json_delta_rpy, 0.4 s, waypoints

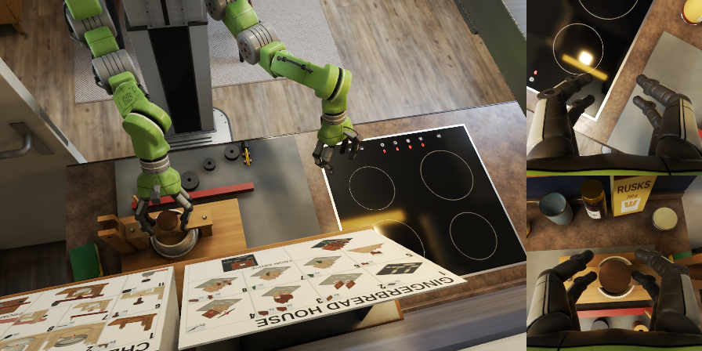R 673 -60 207, 61 -2 -79, -3 -100 1, 57, tips 19 -37 147, 18 36 147, -18 36 146, -18 -36 146. L 555 418 149, 40 18 -90, 43 -90 0, 61, tips 18 39 147, 18 -38 147, -18 -39 147, -18 38 147. Base. Camera 934 41 1057, -37 16 -91, 20 97 9

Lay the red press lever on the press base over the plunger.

{"right": {"position": {"x": -6.3, "y": 0.0, "z": 20.0}, "rotation": {"roll": 0.3, "pitch": -0.2, "yaw": 0.3}, "grip": 0.44, "thumb": {"thumb_x": 0.0, "thumb_y": 3.0, "thumb_z": 0.0}, "index": {"index_x": 0.0, "index_y": -2.8, "index_z": 0.0}, "middle": {"middle_x": 0.0, "middle_y": -1.7, "middle_z": 0.1}, "ring": {"ring_x": 0.0, "ring_y": 1.8, "ring_z": 0.0}}, "left": {"position": {"x": 0.0, "y": -0.2, "z": 0.0}, "thumb": {"thumb_x": 0.0, "thumb_y": -0.5, "thumb_z": 0.0}, "index": {"index_x": 0.0, "index_y": -0.1, "index_z": 0.0}, "middle": {"middle_x": 0.0, "middle_y": 0.1, "middle_z": 0.0}, "ring": {"ring_x": 0.0, "ring_y": -0.5, "ring_z": 0.1}}, "base": {"forward": 0.1, "left": -0.3, "turn_left": 0.0}}
